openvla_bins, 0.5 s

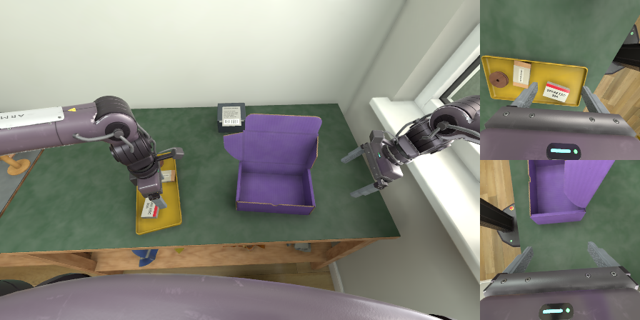R 334 48 627, -47 49 74, 7 -81 58, 110. L -238 92 626, 0 58 82, 29 78 -55, 88. Base. Head 6 54. Camera 672, 0 -58 -81

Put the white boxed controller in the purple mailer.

128 128 128 128 128 128 255 86 155 157 127 157 169 205 128 128 128 128 128
